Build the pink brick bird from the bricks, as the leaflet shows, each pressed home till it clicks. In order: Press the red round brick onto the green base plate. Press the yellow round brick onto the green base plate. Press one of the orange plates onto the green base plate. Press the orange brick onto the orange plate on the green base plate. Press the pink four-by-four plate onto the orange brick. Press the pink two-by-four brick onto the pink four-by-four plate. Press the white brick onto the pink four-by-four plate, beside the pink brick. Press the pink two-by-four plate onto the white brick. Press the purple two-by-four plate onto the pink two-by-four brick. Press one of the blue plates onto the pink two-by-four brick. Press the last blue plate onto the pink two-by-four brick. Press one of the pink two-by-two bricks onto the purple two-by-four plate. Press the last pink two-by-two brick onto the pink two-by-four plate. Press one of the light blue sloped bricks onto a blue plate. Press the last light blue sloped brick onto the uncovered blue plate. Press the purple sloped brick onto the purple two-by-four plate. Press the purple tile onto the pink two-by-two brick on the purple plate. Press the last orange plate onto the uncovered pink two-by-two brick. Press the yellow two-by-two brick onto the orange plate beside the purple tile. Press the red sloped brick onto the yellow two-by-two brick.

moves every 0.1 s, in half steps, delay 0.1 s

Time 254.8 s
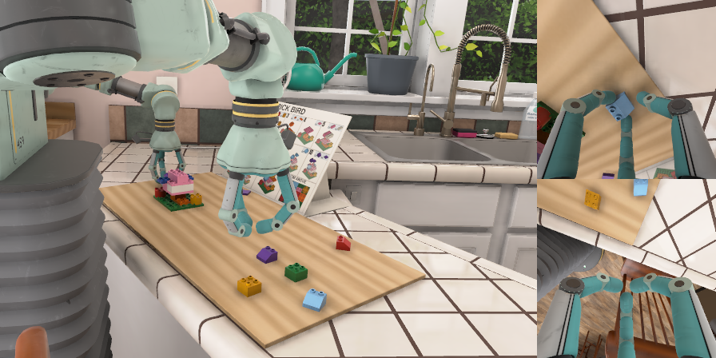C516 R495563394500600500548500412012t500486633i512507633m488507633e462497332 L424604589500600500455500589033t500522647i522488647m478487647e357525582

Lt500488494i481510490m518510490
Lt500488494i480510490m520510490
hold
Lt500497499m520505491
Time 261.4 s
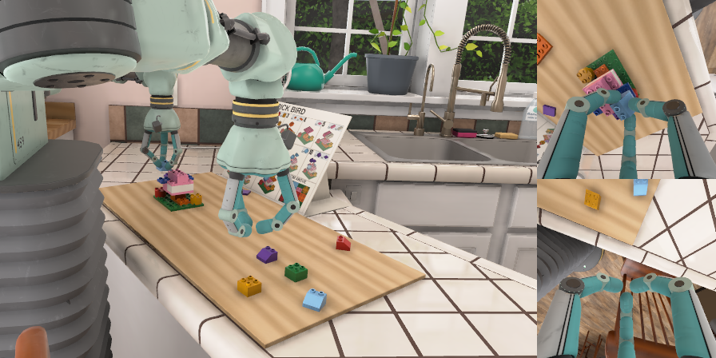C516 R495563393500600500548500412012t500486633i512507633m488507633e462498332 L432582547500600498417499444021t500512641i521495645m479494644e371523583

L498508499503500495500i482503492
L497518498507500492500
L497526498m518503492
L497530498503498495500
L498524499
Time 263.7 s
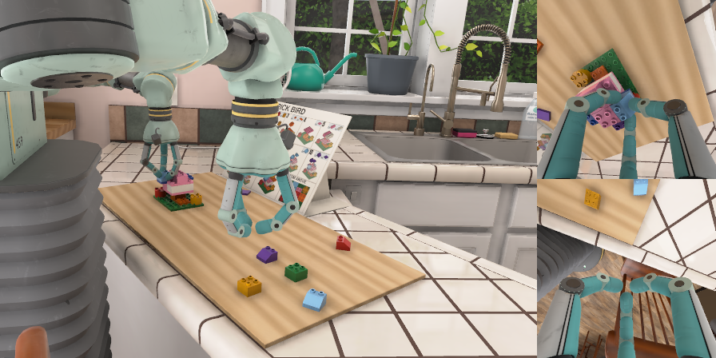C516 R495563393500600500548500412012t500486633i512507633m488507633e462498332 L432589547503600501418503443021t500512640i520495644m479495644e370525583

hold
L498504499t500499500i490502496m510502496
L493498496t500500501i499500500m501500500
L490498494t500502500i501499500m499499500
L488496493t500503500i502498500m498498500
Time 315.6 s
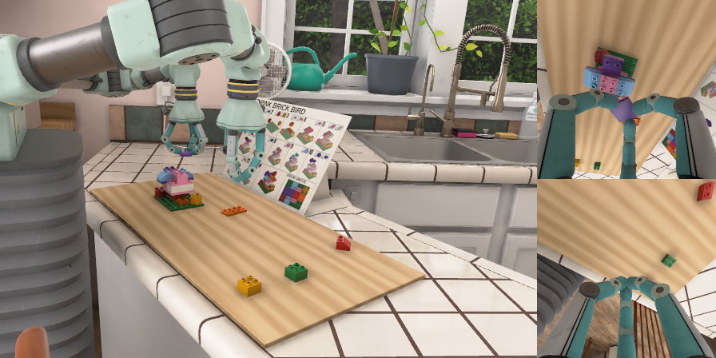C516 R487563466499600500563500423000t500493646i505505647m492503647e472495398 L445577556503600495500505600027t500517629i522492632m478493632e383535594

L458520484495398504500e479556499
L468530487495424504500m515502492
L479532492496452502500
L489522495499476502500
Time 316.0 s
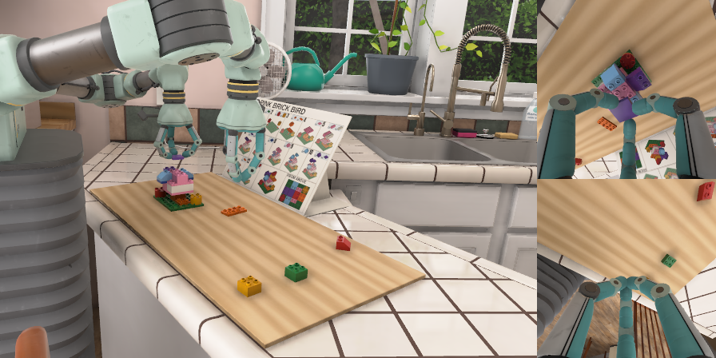C516 R487563466499600500563500423000t500493646i505505647m492503647e472495398 L438581553504600494448507585027t500517629i522492632m478493632e380543594

L495512497
Rt500503499 Lm515503492
hold
hold
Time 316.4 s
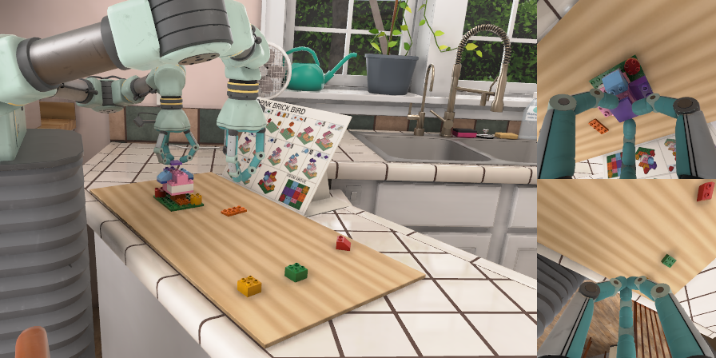C516 R487563466499600500563500423000t500493646i505505647m492503647e472495398 L438583553504600494442507581027t500517629i522492632m478493632e379544594

hold
hold
hold
L501496498
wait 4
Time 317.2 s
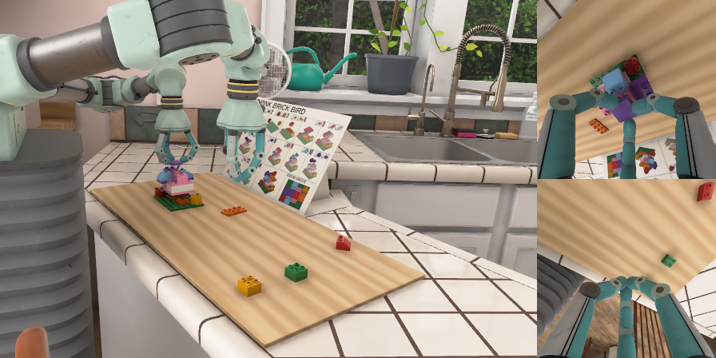C516 R487563466499600500563500423000t500493646i505505647m492504647e472495398 L438583553504600494443507582027t500517629i522492632m478493632e379544593

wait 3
L499506497
L499512497498502499500
L499518497
L500518500
L498514499
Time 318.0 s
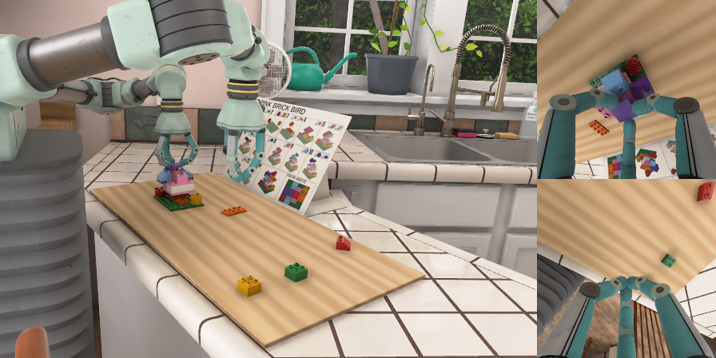C516 R487563466499600500563500423000t500493646i505505647m492504647e472495398 L438586553504600493443508582027t500517629i522492632m478493632e379546593

L498510499
hold
L498502499
L498502499
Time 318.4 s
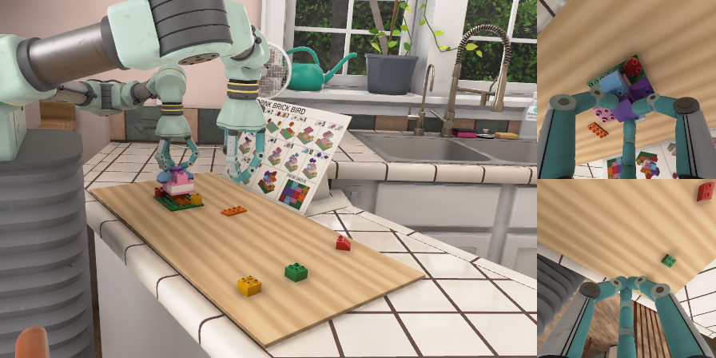C516 R487563466499600500563500423000t500493646i505505647m492504647e472495398 L438587553504600493443508582027t500517629i522492632m478493632e378547593

L498504499
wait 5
L499498497i485503492
L501496498501500498500
hold
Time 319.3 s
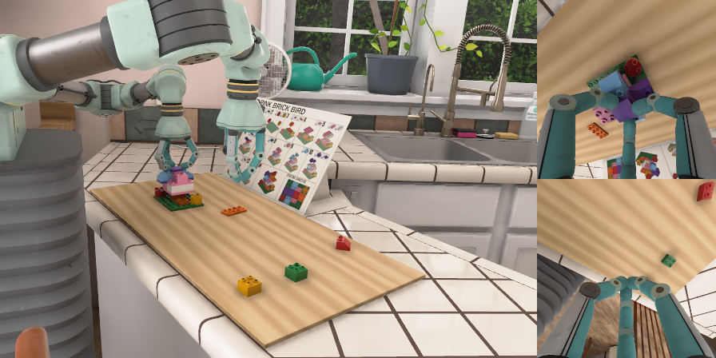C516 R487563466499600500563500423000t500493646i505505647m492504647e472495398 L438588553504600493443508582027t500517629i522493632m478493631e378547593

hold
L499498497
L497500498
L497502498
hold
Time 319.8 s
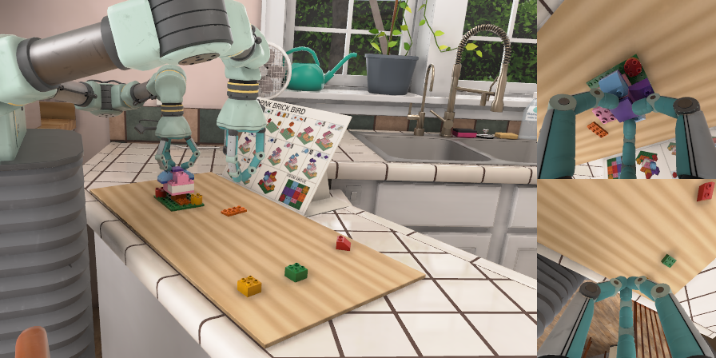C516 R487563467499600500564500423000t500493646i505505647m492504647e472495398 L438588553505600494443508582027t500517629i522493632m478493632e378547593

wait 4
L499500497
L501496498502500501500
hold
hold
L499498497
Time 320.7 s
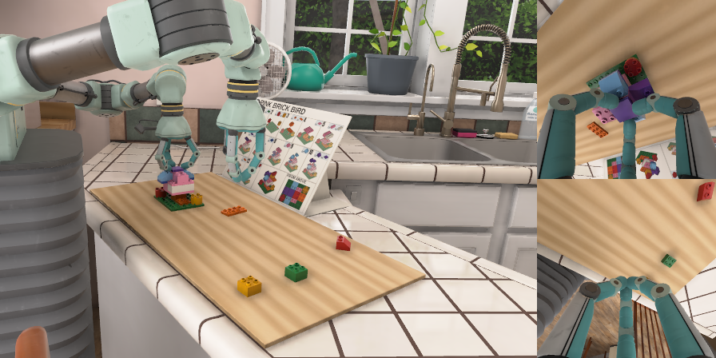C516 R487563467499600500563500423000t500493646i505505647m492504647e472495398 L439588553505600494443507582027t500517629i522493632m478493632e379547593

L498500499
L498502499
L498504499
hold
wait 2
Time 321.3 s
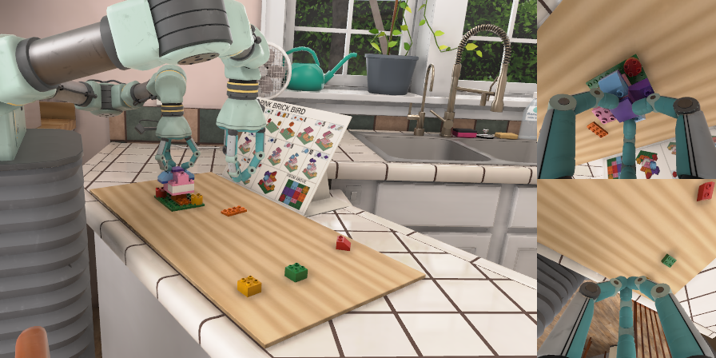C516 R487563466499600500563500423000t500493646i505505647m492504647e472495398 L439588553505600494444507582027t500517628i522493632m478493631e379547593

hold
hold
L499498497
L501496498
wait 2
L499498497
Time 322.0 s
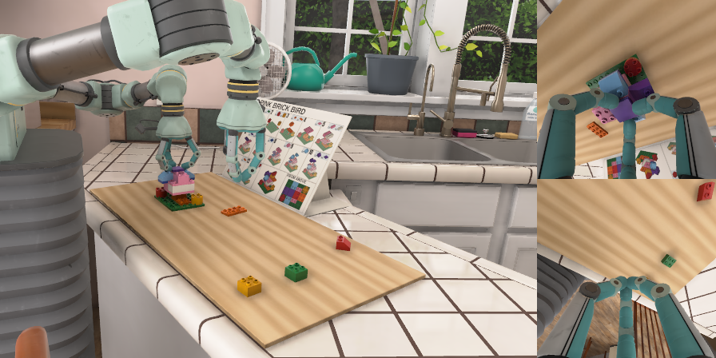C516 R487563467499600500564500423000t500493646i505505647m492504647e472495398 L439588553505600494443507582027t500517629i522493632m478493631e379547593

L498500499
L498502499
L498504499
hold
hold
Li485502492
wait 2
L499498497
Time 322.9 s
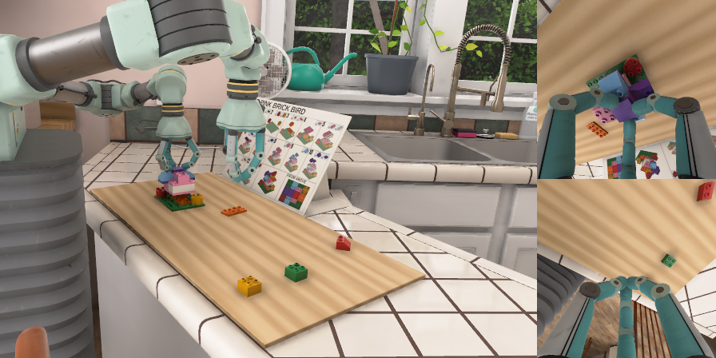C516 R487563466499600500563500423000t500493646i505505647m492504647e472495398 L439588553505600494444507582027t500517628i522493632m478493631e379547593

L501496498
hold
hold
L499498497
L498500499
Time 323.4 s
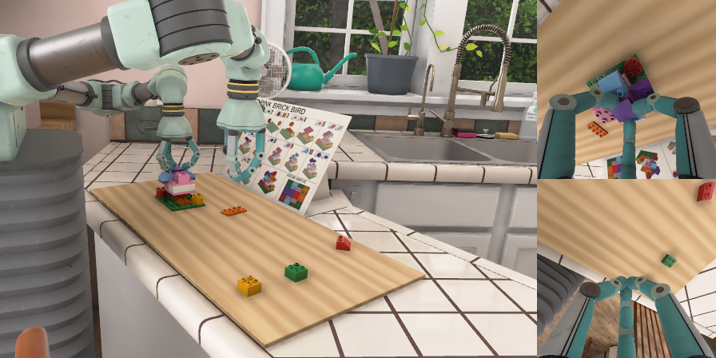C516 R487563466499600500563500423000t500493646i505505647m492504647e472495398 L439588553505600494443507582027t500517629i522493632m478493631e379547593

L498502499
L498504499
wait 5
L498500499t500499500i492501497m508501497
L498498499t500501500i499500500m501500500
Lt500502500i501499500m499499500
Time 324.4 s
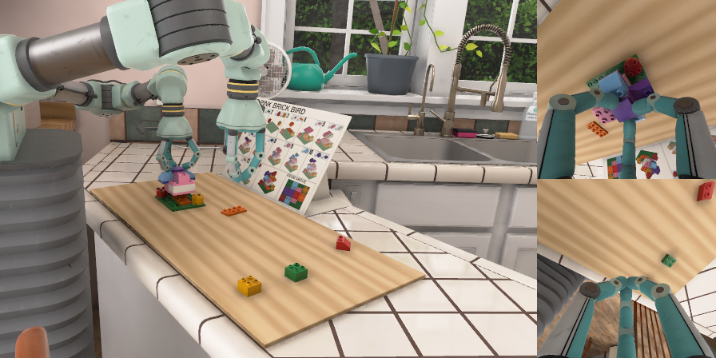C516 R487563466499600500563500423000t500493646i505505647m492504647e472496398 L439588553505600494444507582027t500517629i522493632m478493631e379547593

Lt500503500i503498500m497498500
L498494499t500504500i503498500m496498500
L497490498m498499500
L497478498t500504502i500498501m500498501
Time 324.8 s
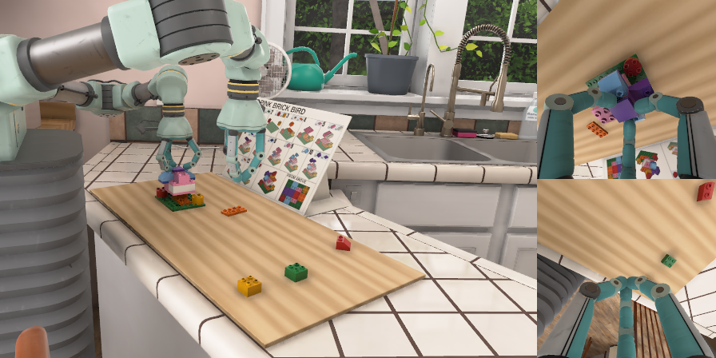C516 R487563467499600500563500423000t500493646i505505647m492504647e472495398 L439588553505600494443507582034t500521629i525491632m475491631e379547593

L497468498t500504503i499497501m501497501
L498462499t500504503i499497501m501497501
L498466499t500503502i499497500m501497500
L498476499
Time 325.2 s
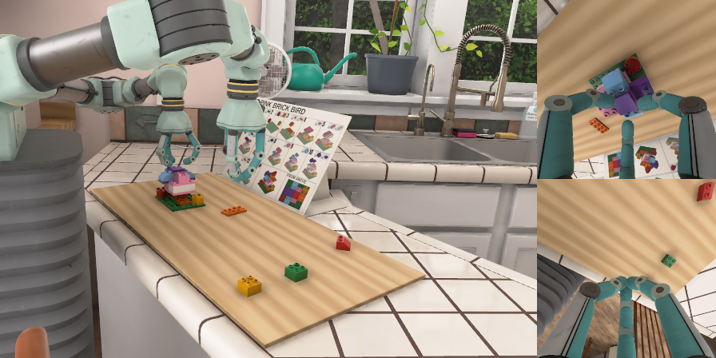C516 R487563466499600500563500423000t500493646i505505647m492504647e472495398 L439583553505600494443507582037t500526632i524488633m476488632e380544593

Lm500499500
hold
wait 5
L500496496502502501500t500492500i493504500m507504500
L501498494503502502500t500499500i498501500m502501500
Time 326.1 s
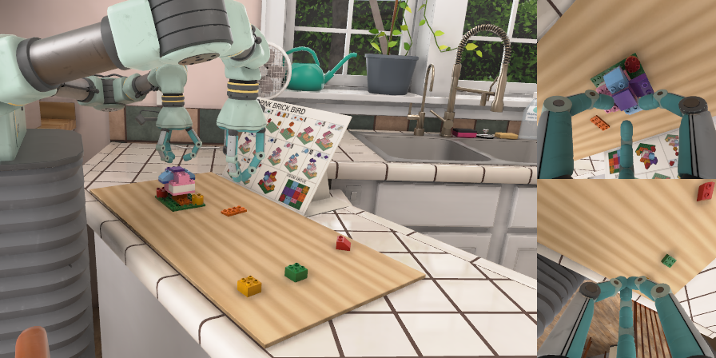C516 R487563466499600500563500423000t500493646i505505647m492504647e472495398 L439581553505600494443507582038t500527632i524487632m477487632e380543593

L505500489507502504500t500494497i492504496m508504496e522482495
L507504488508502507500t500497500i496502500m504502500e529478492
L507508488508502507500t500494501
L506510490506500506500t500498502i498501502m502501502
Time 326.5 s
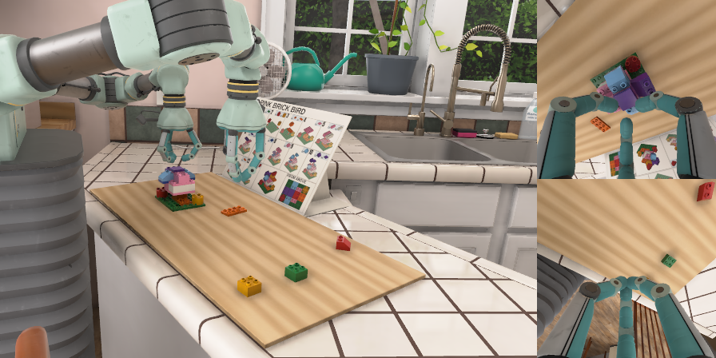C516 R487563466499600500563500423000t500493646i505505647m492504647e472495398 L440582552502600498444503583024t500520631i517490631m483490631e384540592

L502510492t500497501i497502501m503502501
L499508497t500499499i497502499m503502499
L498510499t500493496i490506494m509506494
L497516498t500499499i498501499m502501499
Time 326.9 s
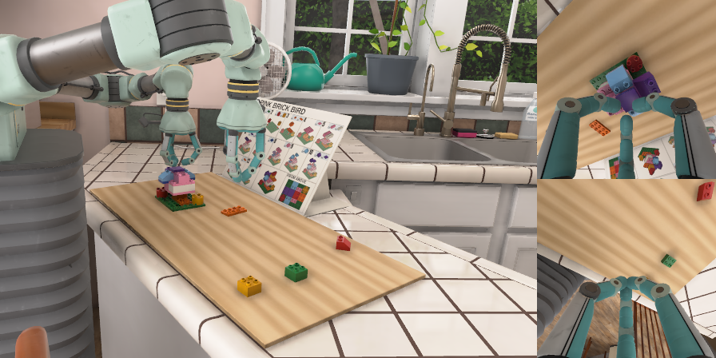C516 R487563466499600500563500423000t500493646i505505647m492504647e472495398 L441584551500600500444500583017t500517632i514492632m486492632e385540592

L498522499t500496498i494503497m505503497
L498526499t500502502i504498503m497498503
L498528499t500501502m497498503
L497526498
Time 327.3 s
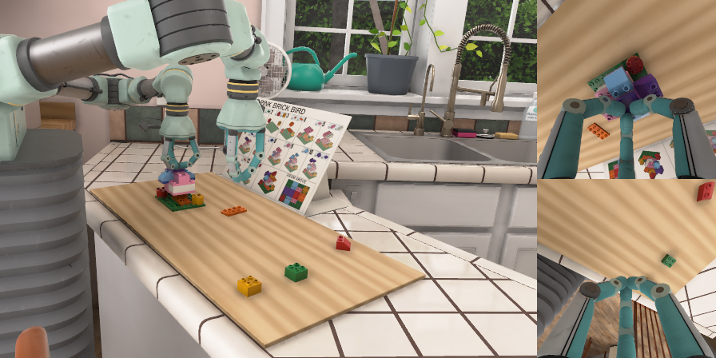C516 R487563466499600500564500423000t500493646i505505647m492504647e472495398 L441587551500600500444500583008t500513630i510494630m490494630e385543591

L497524498t500502503i504498503m497498503
R500498500 L497520498t500503503m496498503
L497508501t500503504i505497504m496497504
L497496498t500504505i505497505m495497505
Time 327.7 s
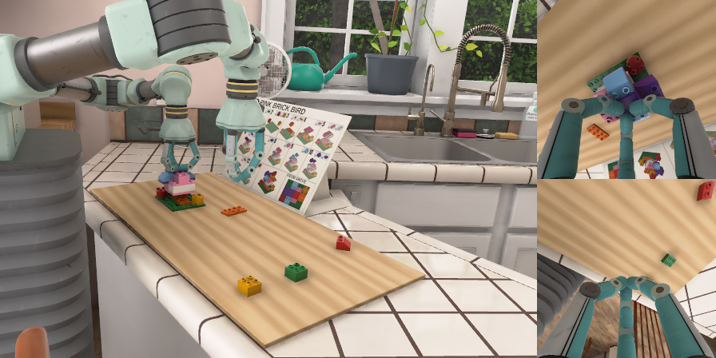C516 R487563466500600500563500423000t500493646i505505647m492504647e473496398 L441588551501600500444501583010t500513630i511494630m489494630e385543591

L497486498i506497505
L497478498t500505505i506497505m494497505
hold
L496484500t500501500i500499500m499500500
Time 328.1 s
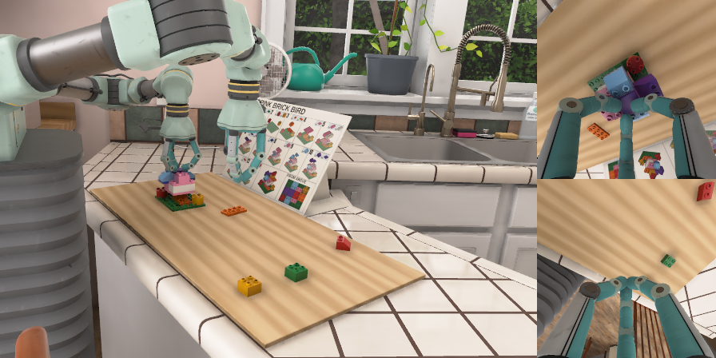C516 R488564467499600500563500423000t500493646i505505647m492504647e472495398 L441586551500600500444500583020t500517635i516491635m485491635e385541591

Lt500498498i497501498m502501498
Lt500498497
Lt500498498m502501498
Li499501499
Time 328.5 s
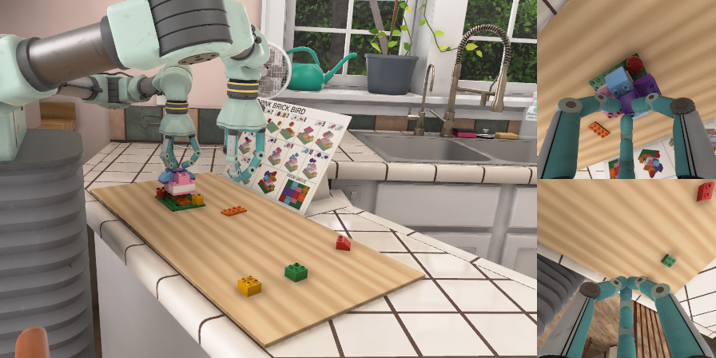C516 R487563466499600500563500423000t500493646i505505647m492504647e472495398 L441585551500600500444500583016t500516633i514492633m486492633e385541592

L502490497500504500500t500508500i507496499m494496499
L508474495500508500500t500516500i514492499m487492499
L528464489500526500500i513493500m487493500
L556468480501552498500
L585482472500578500500
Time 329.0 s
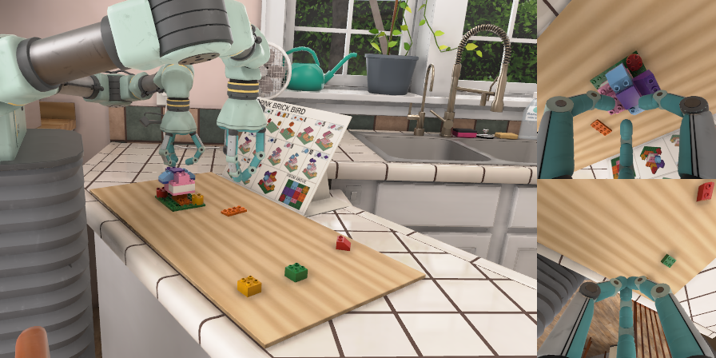C516 R487563466499600500563500423000t500493646i505505647m492504647e472495398 L443582550500600499450500587043t500530633i525485633m475485632e389537590

L601500468500592500500m499499500
L610514466500598500500
L610526466501600498500
L610536466501600498500
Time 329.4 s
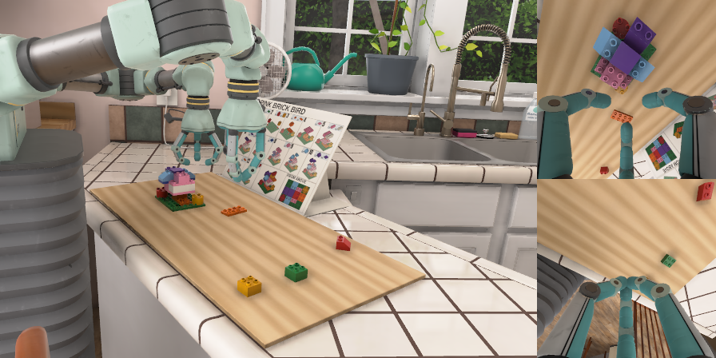C516 R488563466499600500563500423000t500493646i505505647m492504647e472495398 L459582545499600499498501600047t500532633i527484633m473484633e403532582

L605544466501598498500
L601552468501594498500
L595560471499588497500
L577562477499572497500
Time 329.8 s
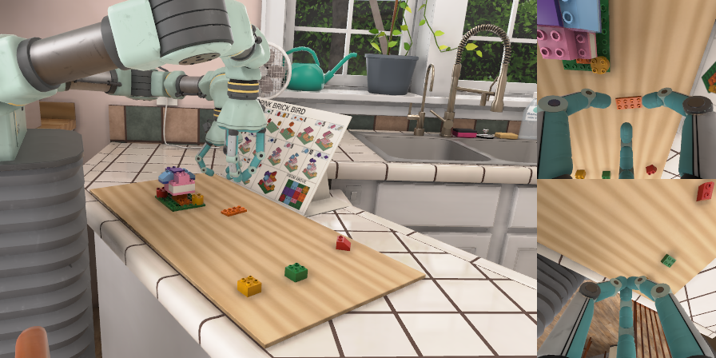C516 R488563466499600500563500423000t500493646i505505647m492504647e472495398 L477590540499600500550501586047t500532633i527484633m473484632e415532569

L553558483499550497500
L527544491501528498500
hold
hold
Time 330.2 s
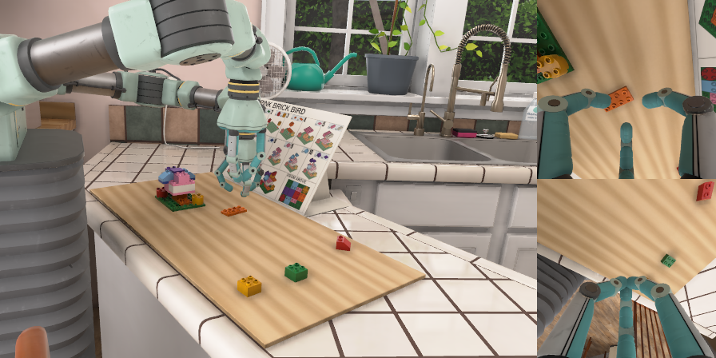C516 R488563466499600500563500423000t500493646i505505647m492504647e472495398 L486599537499600500572501569047t500532633i527484633m473484632e420535562

hold
hold
hold
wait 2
L496498500
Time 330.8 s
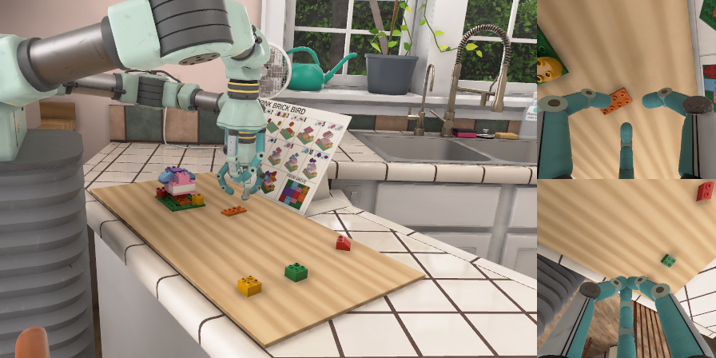C516 R488563466499600500563500423000t500493646i505505647m492504647e472495398 L486599537499600500573500568047t500532633i527484633m473484632e420535562

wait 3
L498510499
L497524498
L497540498
L497546498
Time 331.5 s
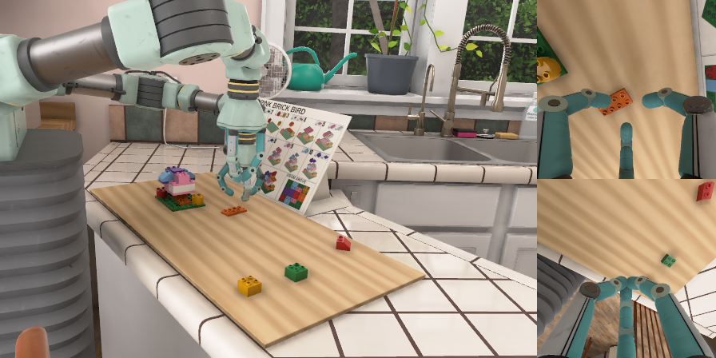C516 R488563466499600500563500423000t500493646i505505647m492504647e472495398 L486602537499600500573501568047t500532633i527484633m473484632e420537561

L498540499
L498530499
L497516501499500497500
hold
